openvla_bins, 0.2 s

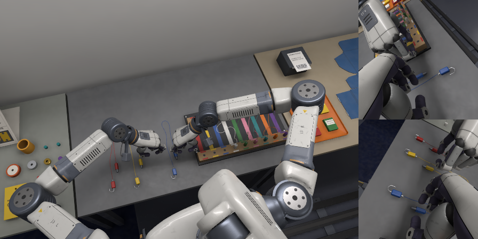R 25 131 1099, 12 63 77, -99 16 3, 12, tips 17 28 106, 17 66 108, 7 43 74, -10 40 66, -21 39 59. L -105 139 1078, 4 60 80, -96 23 -13, 9, tips 17 -30 106, 17 -65 108, 7 -43 74, -10 -40 66, -21 -39 60. Base. Camera 1936, 0 -45 -89

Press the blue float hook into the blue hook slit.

117 148 136 112 115 121 33 128 128 128 128 128 128 128 128 128 128 128 128 128 128 128 114 125 132 113 128 124 26 128 128 128 128 128 128 128 128 128 128 128 128 128 128 128 128 128 128
